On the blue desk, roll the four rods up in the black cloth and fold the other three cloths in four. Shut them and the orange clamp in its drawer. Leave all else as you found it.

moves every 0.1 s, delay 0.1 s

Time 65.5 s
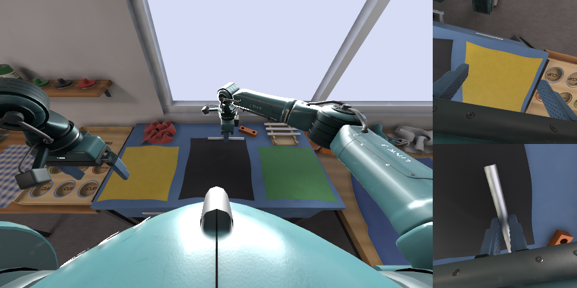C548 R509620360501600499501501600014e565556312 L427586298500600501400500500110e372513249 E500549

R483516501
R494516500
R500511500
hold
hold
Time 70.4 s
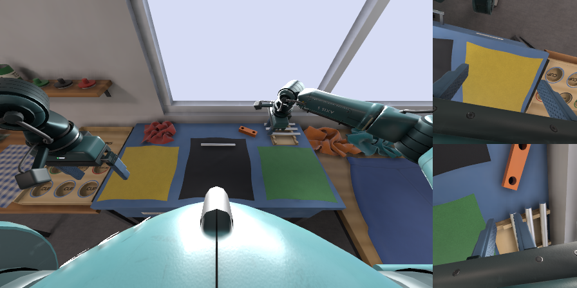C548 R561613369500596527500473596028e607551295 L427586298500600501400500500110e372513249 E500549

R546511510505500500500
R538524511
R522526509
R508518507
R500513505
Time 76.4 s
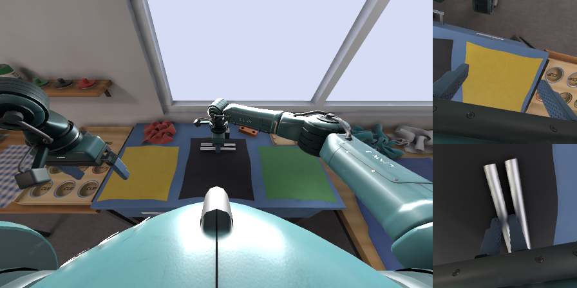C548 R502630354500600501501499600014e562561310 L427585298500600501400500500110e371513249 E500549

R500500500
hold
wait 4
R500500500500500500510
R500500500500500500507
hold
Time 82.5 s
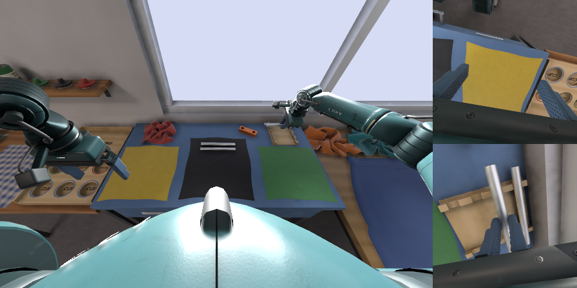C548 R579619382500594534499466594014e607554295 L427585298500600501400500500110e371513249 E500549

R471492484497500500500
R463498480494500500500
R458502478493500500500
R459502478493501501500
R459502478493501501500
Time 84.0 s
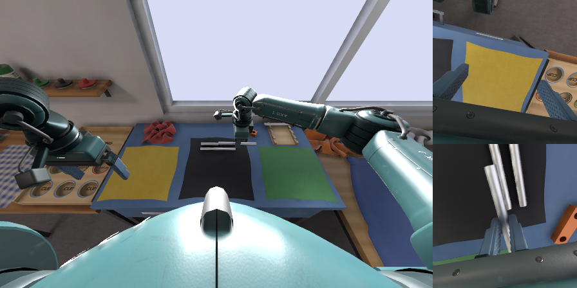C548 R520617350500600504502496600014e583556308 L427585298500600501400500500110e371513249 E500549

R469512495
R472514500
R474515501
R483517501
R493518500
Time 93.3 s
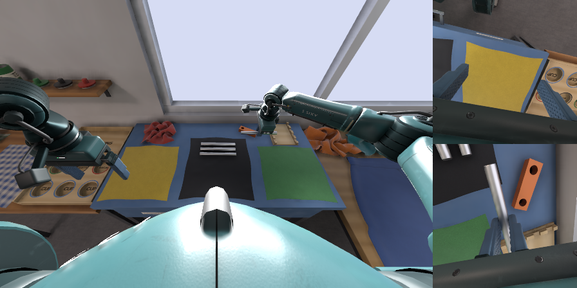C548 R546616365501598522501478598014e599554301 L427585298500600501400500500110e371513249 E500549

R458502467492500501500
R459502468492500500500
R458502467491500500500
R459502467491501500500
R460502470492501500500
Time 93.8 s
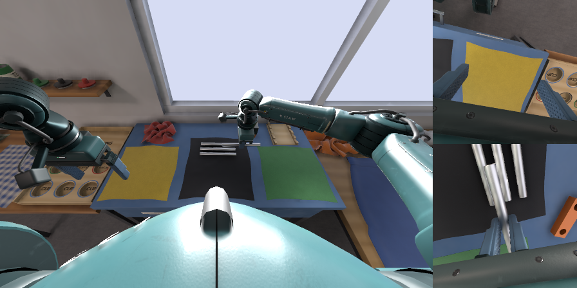C548 R524618348500600507501493600014e588557305 L427585298500600501400500500110e372513249 E500549

R464507481495500500500
R469512493
R472515499
R474515500
R483517500
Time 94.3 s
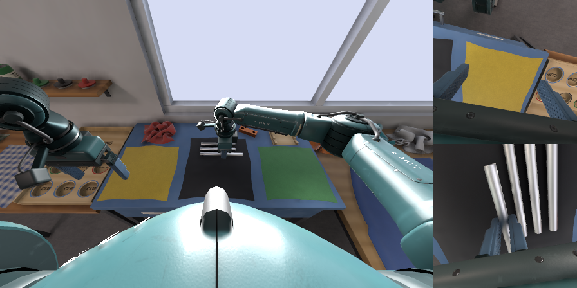C548 R506622340501600499501500600014e574560309 L427585298500600501400500500110e371513249 E500549

R493518501
R500512501
hold
hold
hold
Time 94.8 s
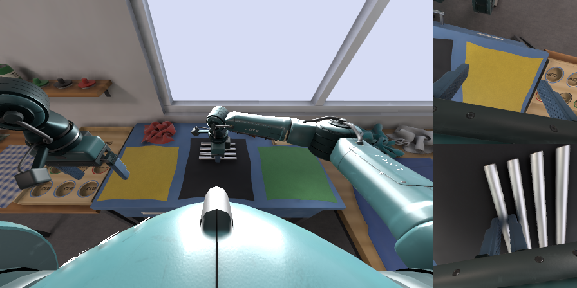C548 R502628340500600500501500600014e570563309 L427585298500600501400500500110e371513249 E500549

R500500500
R500502500
R500503500
R500503500
R500502500
R500503500
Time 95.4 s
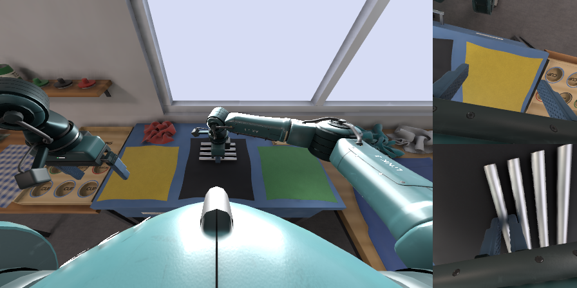C548 R502629340500600500501500600014e570564309 L427585298500600501400500500110e371513249 E500549

R500503500
R500503500
R500500500
hold
R500500500
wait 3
R500500500500500500510
R500500500500500500507
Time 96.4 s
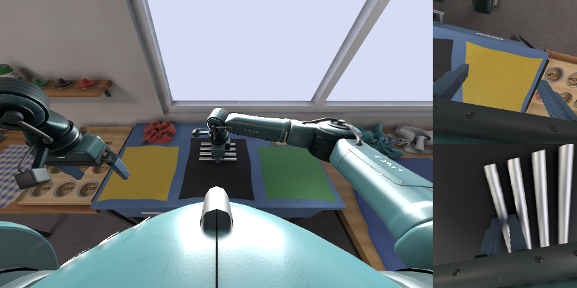C548 R502630340500600500501500600014e570564309 L427585298500600501400500500110e371513249 E500549

hold
hold
R500496500
R500486500
R500481500
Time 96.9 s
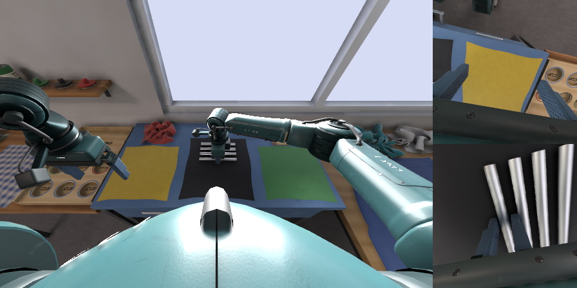C548 R502630340500600500501500600021e570564309 L427585298500600501400500500110e371513249 E500549

R500487500
hold
R500500500
hold
R505495503
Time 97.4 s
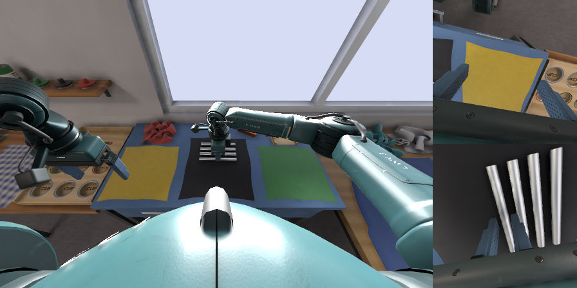C548 R502624340500600500501500600021e570562309 L427585298500600501400500500110e371513249 E500549

R517484511
R529478522500500500504
R535488530500500501500
R537500534500500502505
R537506535500499503500
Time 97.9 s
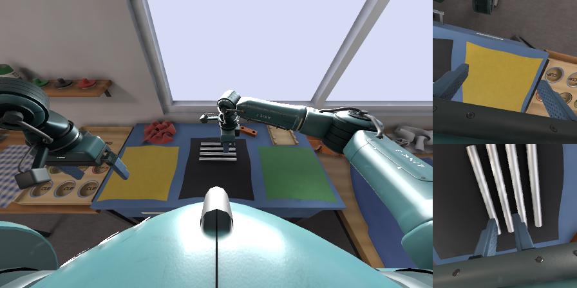C548 R512618348500600500501500600025e576558309 L427585298500600501400500500110e371513249 E500549

R537506535500499503505
R537506535500499502500
R531505530500499502500
R517502517
R505501505
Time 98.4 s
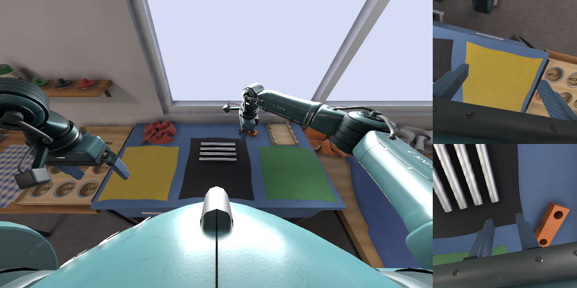C548 R530621365495600499500501600034e581557308 L427585298500600501400500500110e371513249 E500549

hold
R500500500
hold
L499500501500498500500
L496500503501495499500
L493500507501492498500
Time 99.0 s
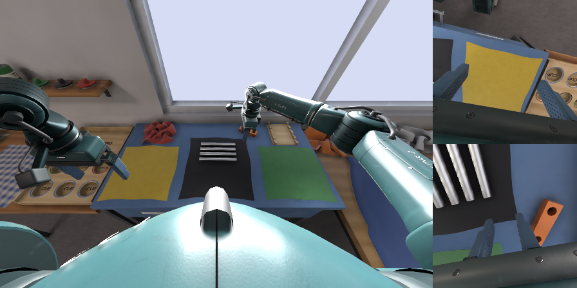C548 R531622367495600500499500600034e581557308 L427585298500600501400500499110e371513249 E500549

L490501509502488497500e495511491
L488501511502484496500e495513489
L487503513502481494500e493519487
L485505515501478493500
L484507517501476492500
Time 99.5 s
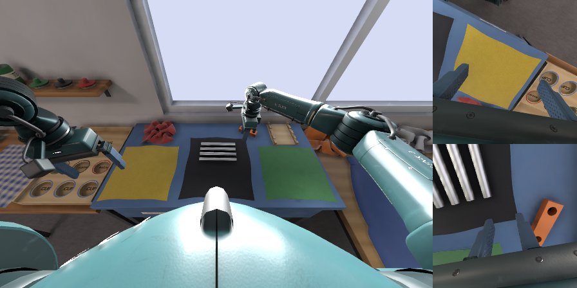C548 R531622367495600500499500600034e581557308 L421586303507600505403507475110e369519244 E500549

L485510517500474491500
L487513518499474490500e496534495
L491517519498474490500
L496520521496474489500e500540504
L502523522494475488500e503545510
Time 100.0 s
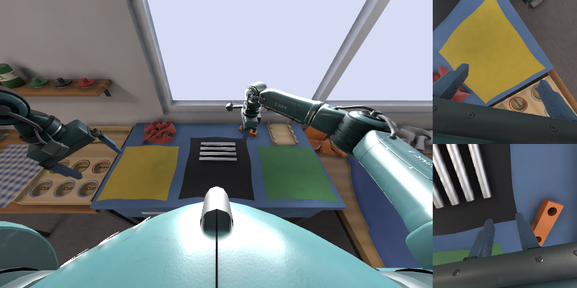C548 R531621367495600500499500600034e581557308 L414591312520597510427522435110e366536241 E500549

L510525525493477489500e507543519
L517527526491479490500e510540525
L525525528491482491500e514536532
L531523528490485493500e518532537
L536520529490487495500e521525541
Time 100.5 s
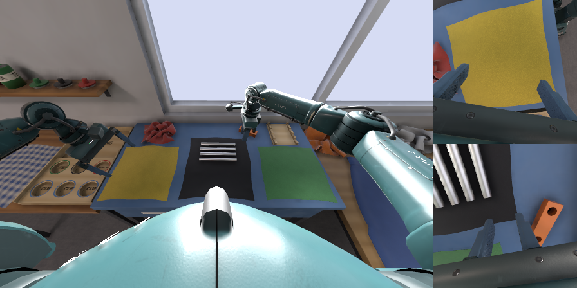C548 R531622367495600500499500600034e581557308 L420605324536593507463521409110e370558252 E500549

L539517529490489498500e523518543
L541513528491491501500e526511546
L540509528492492504500e527504546
L539505526494493506500e528497545
L535502525495494508500e529492542
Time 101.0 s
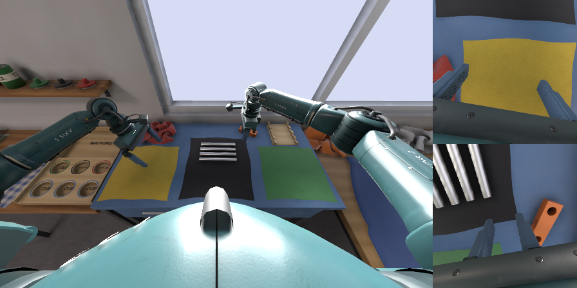C548 R531622367495600500499500600034e581557308 L440613339538592498482505402110e383567275 E500549

L531498523497494510500e529487539
L526495522499495511500e527483534
L522494521500495511500e527482531
L518492519501495511500e525482526
L514492517502496511500e522482521
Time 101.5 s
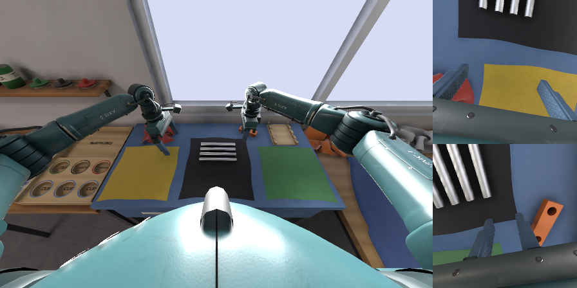C548 R531622367495600500499500600034e581557308 L455612352522597495492496400110e398560295 E500549

L510491514503496509500e518485516
L507492512503497507500e514487512
L505494509502497506500e511488509
L503496506502498504500
L501498503
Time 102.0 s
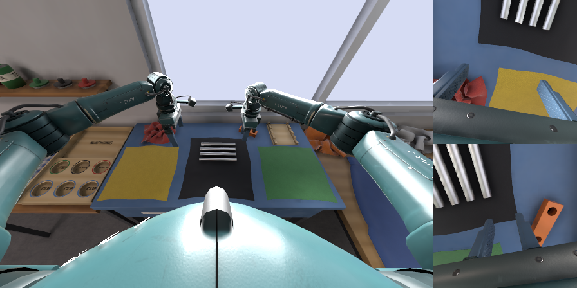C548 R531622367495600500499500600034e581557308 L461608359507600499500499400110e407552303 E500549

hold
hold
R500501500 L506507504500500500483
R500502500 L512514509500500500465
R501503499 L515518511
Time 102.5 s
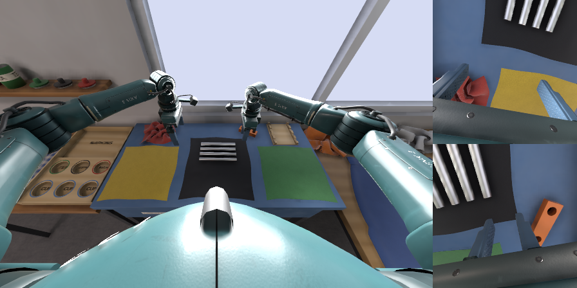C548 R531621367495600500500500600034e581557308 L462608360505600500501500400110e409552304 E500549

R501503499 L514517511500500500460
R501503499 L514517511500500500466
L514518511500500500460
R500503499 L514518511500501500467
R500503499501501500500 L513517511500500500473
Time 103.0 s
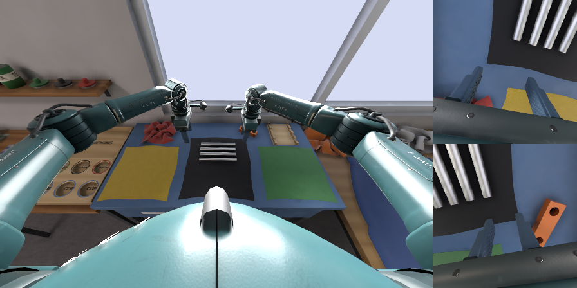C548 R532623366495600500499500600034e581558308 L469618366505600499500499400064e420556308 E500549

R500508499 L508517507
R501512500500500500500 L503517503501500500488
R500515500 L500518501
R500513501 L500516500
R500509500 L500511499
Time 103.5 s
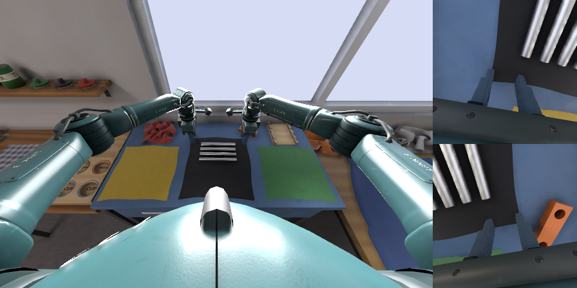C548 R532627366495600500500500600034e581560308 L473627369505600500500500400034e427560309 E500549

hold
L500501500
hold
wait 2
R500502500 L500502500
R500503500
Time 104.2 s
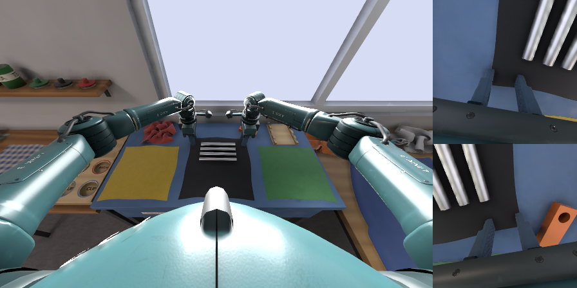C548 R532630366495600500500500600034e580561307 L473629369505600500500500400034e427561308 E500549

R500504500
R499504501 L500503500
R499504501500500500497
R499505500500500500509
R500504500
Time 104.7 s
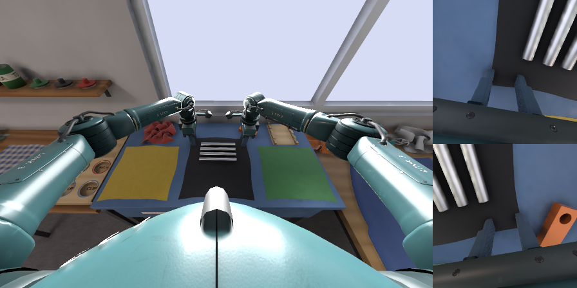C548 R532631366495600500500500600032e579561308 L473630369505600500500500400034e427561309 E500549

hold
L500504500
R500504500500500500496 L500504500500500500495
R500504499 L500503499
R500504498500500500494 L500503498500500500495
R500504497 L499503497
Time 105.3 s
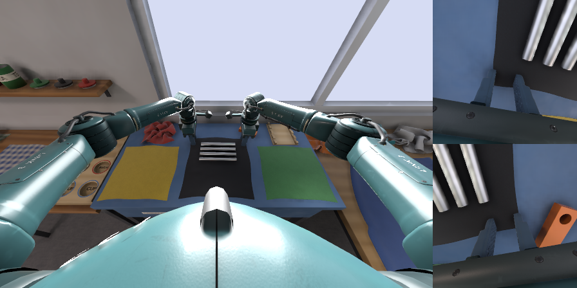C548 R532631366495600500500500600029e579561308 L473630369505600500500500400029e427561309 E500549

R500504497500500500495 L499504497499500500495
R500504497 L499504497
R501504497500500500495 L500504497500500500496
R501504497
R501505497500500500496 L499504497500500500495
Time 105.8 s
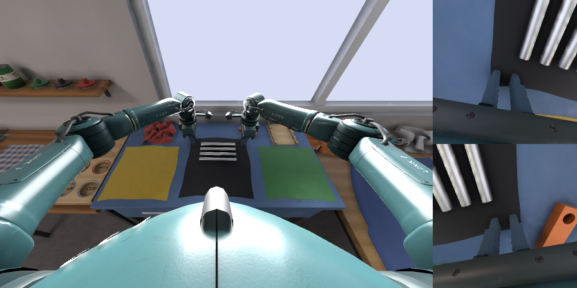C548 R531631365495600500500500600015e580561307 L473630368505600500500500400017e426561308 E500549

R500505497 L499504496499500500500
R501504497500500500497 L498504497499500500496
R501504496 L498504497
R501505497500500500495 L499504497500500500495
R501505497 L499504496
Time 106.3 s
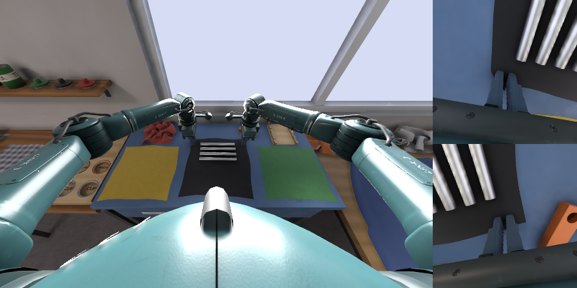C548 R531631364495600501500499600007e582562307 L473629366505600500500500400008e425561308 E500549

R501504498 L498504497
R501505498
hold
hold
hold
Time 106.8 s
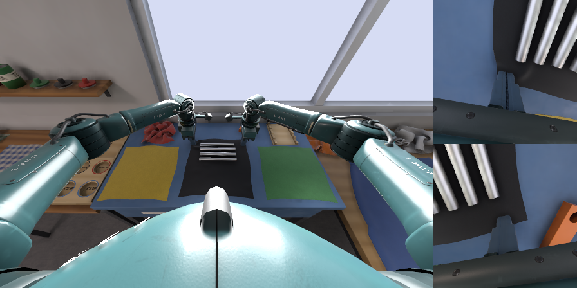C548 R531631363494600501500499600000e583562307 L473629365506600501500501400002e423561308 E500549

hold
R501504499
hold
R501505499
hold
hold
hold
hold
R501504499
hold
R501505499
hold
hold
hold
hold
hold
hold
hold
hold
hold
hold
R501504499
hold
hold
R502505500
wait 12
R501504499
hold
R502505500
hold
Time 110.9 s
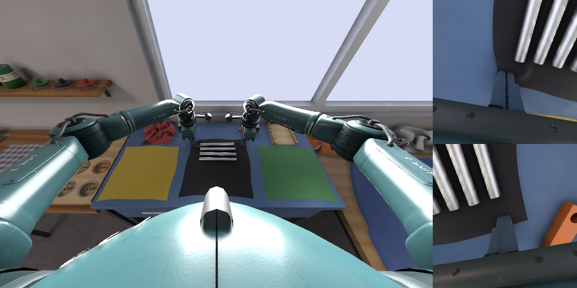C548 R531631363494600501500499600000e583562307 L473629365506600501500501400002e423561308 E500549

hold
hold
hold
hold
hold
hold
hold
hold
hold
hold
R502504500
hold
R502505500
hold
hold
hold
hold
hold
hold
hold
hold
hold
hold
hold
R502504500
hold
R502505500
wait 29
R502499500499500499508
R502495500499500499521
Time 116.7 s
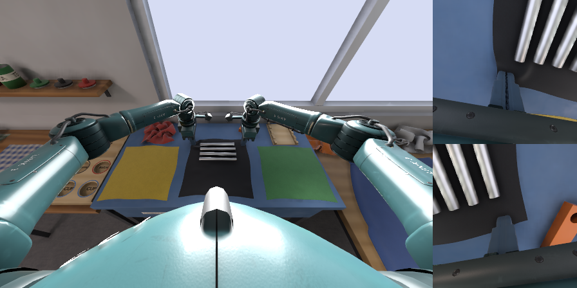C548 R531631363494600501500499600000e583562307 L473629365506600501500501400002e423561308 E500549

R500495502
R500497503500500500525
R500500504
R500500505500500500523
R499500505
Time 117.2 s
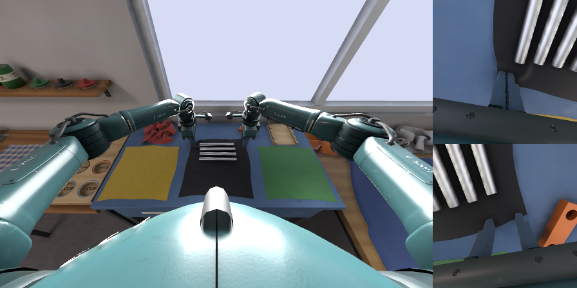C548 R532629363495600500500500600036e582561307 L473629365506600500500500400002e423561307 E500549

R500500504
hold
hold
hold
R496502500
R494503499
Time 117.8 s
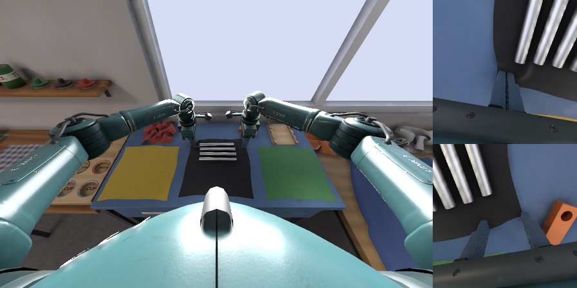C548 R532629365495600500500500600052e581561307 L473629365506600500500500400002e423561307 E500549

R495504499
R498504500
hold
hold
hold
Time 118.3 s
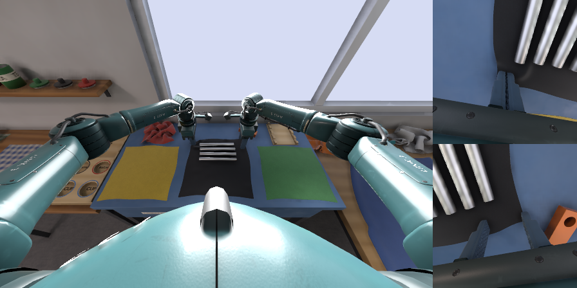C548 R530630365495600500500500600052e580561308 L473629365506600500500500400002e423561307 E500549

R500501500
R500503500
R500504501
R499505501
R499506499499500500490
R500505497
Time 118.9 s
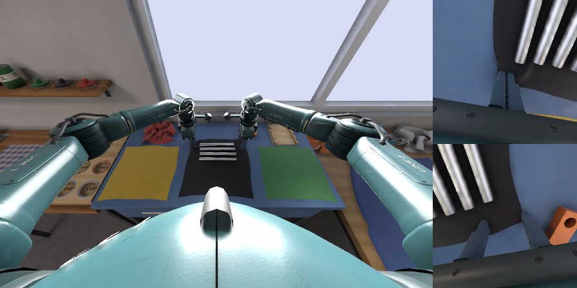C548 R530631365495600500500500600052e579561308 L473630365506600501500501400002e423562308 E500549

R500505496500500500490
R501505495501500500490
R501505494500500500490
R501505495500500500490
R501505495500500500490
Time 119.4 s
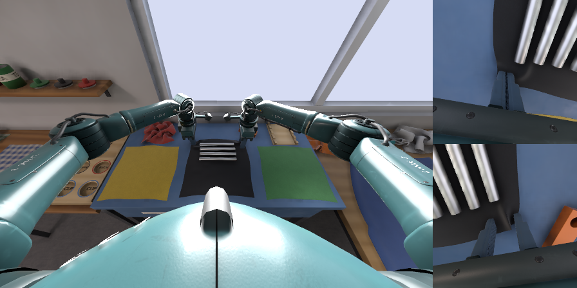C548 R530631363495600499500501600026e581562307 L473629365506600501500501400002e423561308 E500549

R501505495500500500490
R501505495500500499490
R501505495500500499494
R501505496500500500495
hold
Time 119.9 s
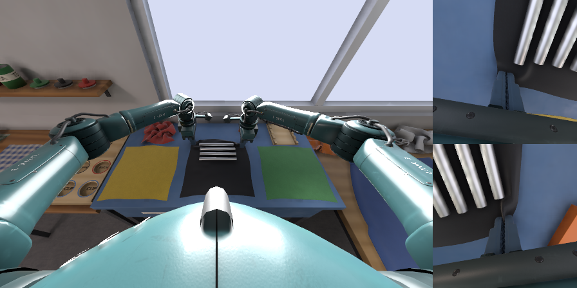C548 R530631360496600500500500600002e583562307 L473629365506600501500501400002e423561308 E500549

R501505498499500500500
hold
hold
hold
hold
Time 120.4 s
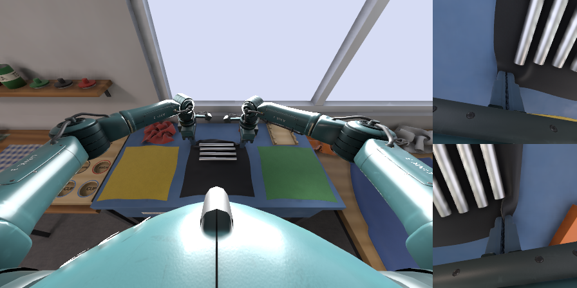C548 R530631360495600500500500600002e583562306 L473629365506600501500501400002e423561308 E500549

R501501499501500500500 L499500499501500501500
R501496499503500500500 L499496498503499501500
R502493500505500500500 L499493497504499500500
R501492500505500500500 L500492497505500499500
R502493500505500500500 L500493498505500500500
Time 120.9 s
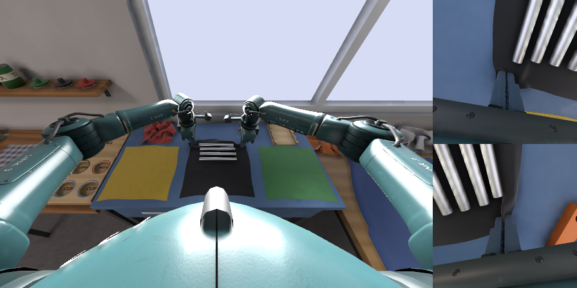C548 R530629359495600505500495600002e586561305 L473628364505600505500505400002e421561307 E500549

R501493500505500500500 L500494498504500500500
R502493500505500500500 L500493498504500500500
R501493499505500500500 L499493498505500500500
R501494498505500500500 L499494496505500500500
R501494497506500500500 L499495495506500500500
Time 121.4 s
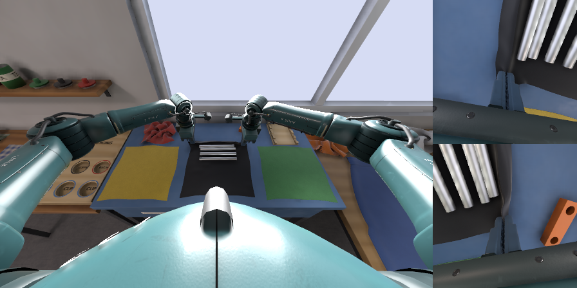C548 R530625359495599513499487599002e590560304 L473624363505599513500513401002e416559305 E500549

R501494496506500499500 L500495494506500500500
R501495495506501499500 L499495494506500500500
R501495496506501500500 L499495494506500500500
R501495495506500500500 L499495494506499500500
R501495495506500500500 L500495493506500500500
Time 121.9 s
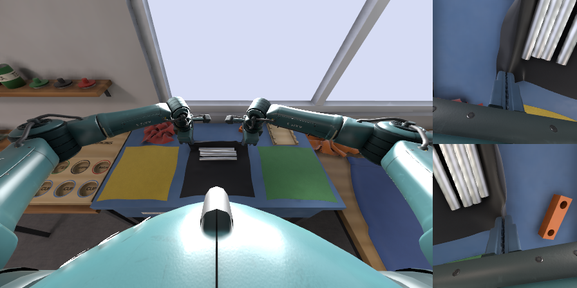C548 R531622357495597524500476597002e595559302 L472621360505597524500524403002e410559303 E500549

R500495495506500500500 L500496493506500500500
R501497495506500500500 L500497493505500500500
R500498494506500500500 L500497493505500500500
R500498493506500500500 L500498493506500500500
R500498493506500500500 L500498492506500500500
